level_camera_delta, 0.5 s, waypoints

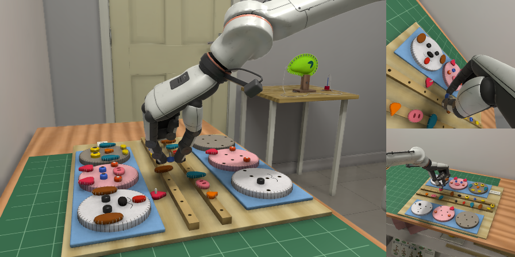R -43 236 651, -4 94 33, -99 1 -16, 1, tips 21 51 177, 22 85 178, 9 63 98, -14 57 87, -31 57 79. Base. Camera 321, 0 26 96, 100 -1 0

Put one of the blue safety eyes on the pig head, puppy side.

R498498505458494493499t501504499i501497499m500499500r500500500l501499501 B500500500
